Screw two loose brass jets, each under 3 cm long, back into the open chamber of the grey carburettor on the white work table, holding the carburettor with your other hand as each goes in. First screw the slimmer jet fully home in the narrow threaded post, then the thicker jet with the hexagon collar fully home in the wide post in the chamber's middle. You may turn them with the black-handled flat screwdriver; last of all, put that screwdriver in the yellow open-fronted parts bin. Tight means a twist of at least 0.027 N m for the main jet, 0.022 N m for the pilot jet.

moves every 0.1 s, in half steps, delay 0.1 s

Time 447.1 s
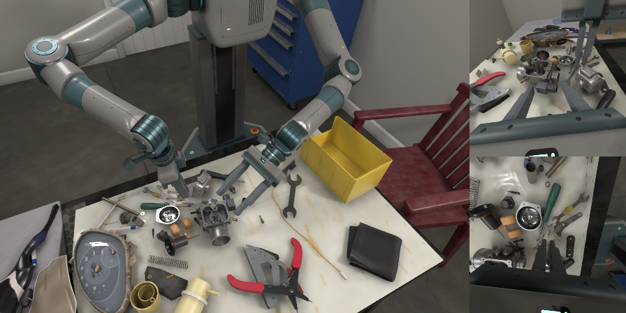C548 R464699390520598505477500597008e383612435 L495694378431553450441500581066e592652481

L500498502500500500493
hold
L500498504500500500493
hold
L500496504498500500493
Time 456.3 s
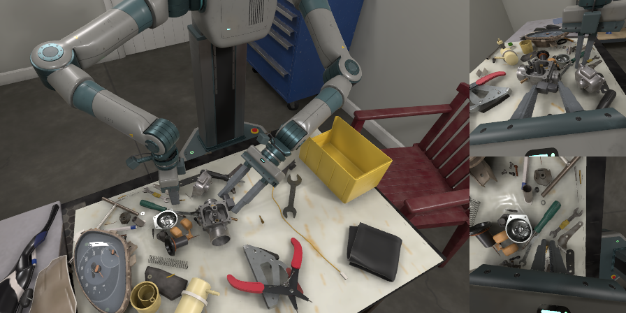C548 R456704389500600500481500598010e386614432 L495694378432553450440500580055e592652481

hold
R500498502
R500500502
R500502502
R502502502
R502502502
R502502502
hold
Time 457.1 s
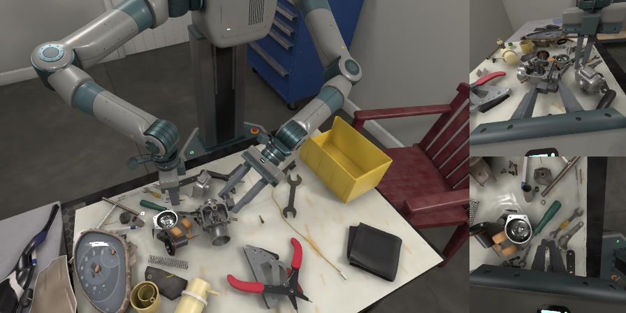C548 R456705389500600500481500598010e387614432 L495694378432553450440500580055e592652481

R500502502
hold
R500498502
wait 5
R500498502500500500490
hold
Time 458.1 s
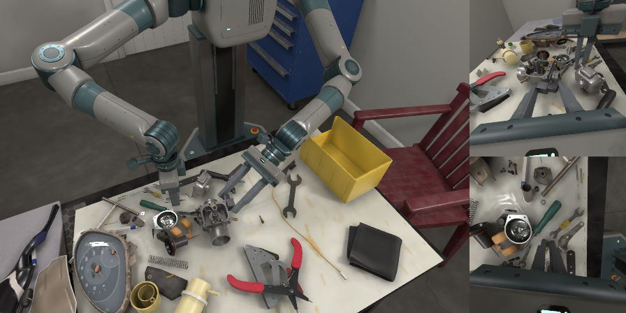C548 R456706389500600500481500598008e387614432 L495694378432553450440500580055e592652480

hold
R502496504
hold
R502496502498500500500
hold
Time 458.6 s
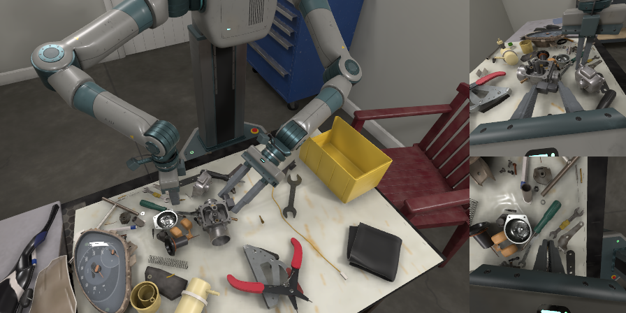C548 R456706389500600500481500598005e387614432 L495694378432553450440500580055e592652481

hold
hold
R500478502498496500500
R502454502496492498500
R502420500492486495500
R504394500488480493500
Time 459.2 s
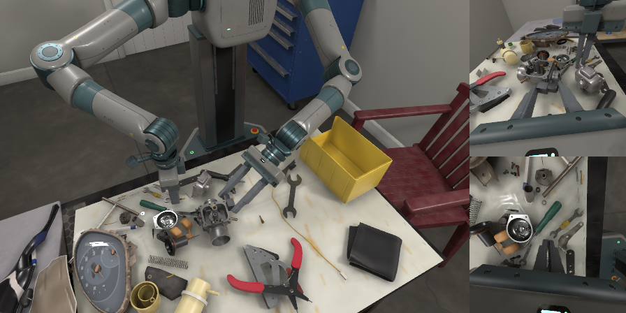C548 R456701388501600498479502598005e384612434 L495694378432553450441500580055e592652481

R508368497485472491500
R513358493481466491500
R525376482475458490500
R538404473466452492500
R551434463462448493500e494484504
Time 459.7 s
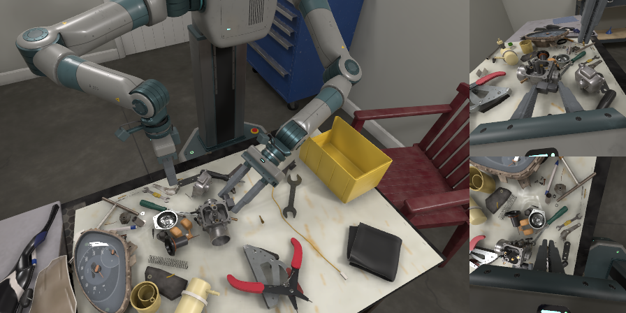C548 R459675386509598485457517589005e378605438 L495694378432553450440500580055e592652480

R557448460458448495500
R559456458458448495500
R559458458458448495500
R559458460458448493500
R559458462456448493500
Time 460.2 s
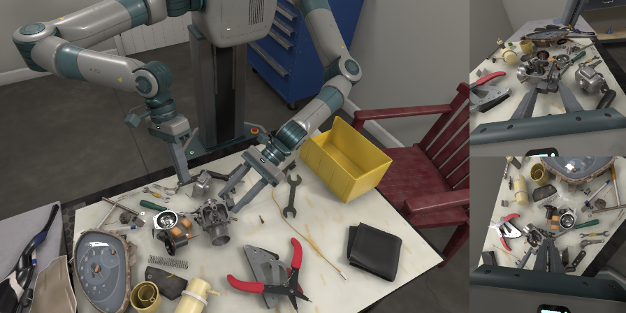C548 R471665377523590463429542557005e378604439 L495694378432553450440500580055e592652480

R555460464456450495500
R552466466454450497500
R542480471452454501500
R532496478450458505500
R521508483447462506500
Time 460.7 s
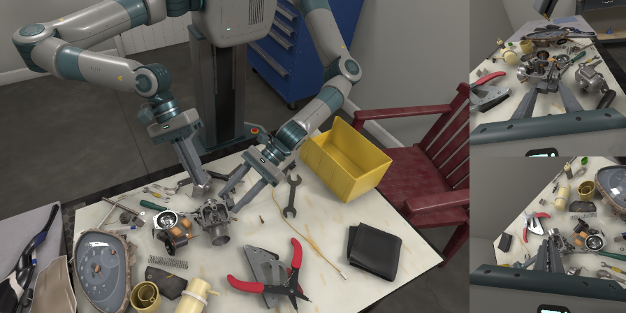C548 R482659369542575448417554512005e376606441 L495694378432553450440500580055e592652481

R517512487445462508500
R517514489443464508500
R517514491443464510500
R515516491441468512500
R513516491441474514500
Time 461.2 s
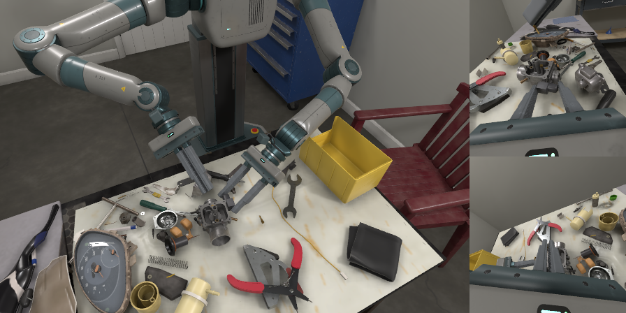C548 R485662365554554435417545468005e373611445 L495694378432553450440500580055e592652481

R513516491439478516500e504538502
R515514491439480516500
R515512493443482514500
R512510495447484512500
R510512497457486511500
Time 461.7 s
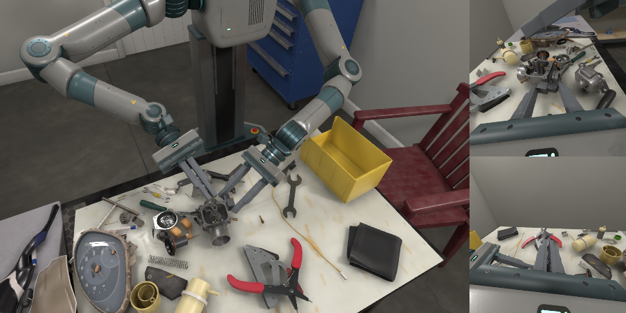C548 R488666363561529426421515441005e373620446 L495694378432553450441500580055e592652481

R508518501467490508500
R504524500480494505500
R504530502
R502532502
R502532502
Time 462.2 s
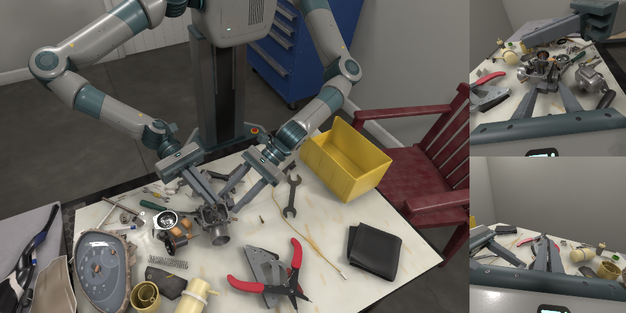C548 R489671362564518426424500435005e375627446 L495694378432553450441500580055e592652481

R500522502
hold
hold
hold
R500500502
R500504504
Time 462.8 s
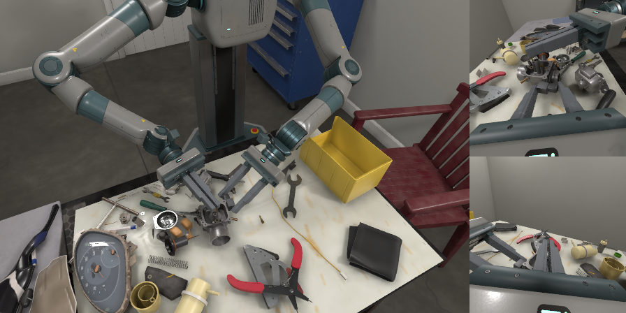C548 R489675362564518426424500435005e375629446 L495694378432553450441500580055e592652480

R500510504
R502512504
R502510502
hold
R500498502
